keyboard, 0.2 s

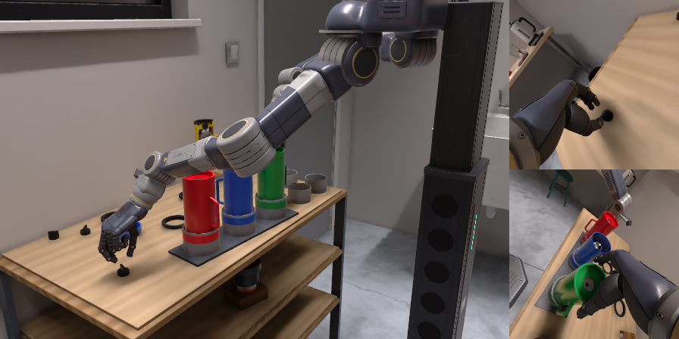R 45 384 1359, -2 100 2, -68 0 -73, 96, tips 15 -12 123, 23 106 124, 6 107 125, -10 40 66, -22 39 59. L -336 547 1010, 0 100 0, 87 0 49, 24, tips 15 -27 124, 24 -66 125, 6 -66 126, -10 -40 66, -21 -39 60. Base. Camera 615, 0 31 95, 100 1 0

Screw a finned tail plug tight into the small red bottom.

R> q14 x1
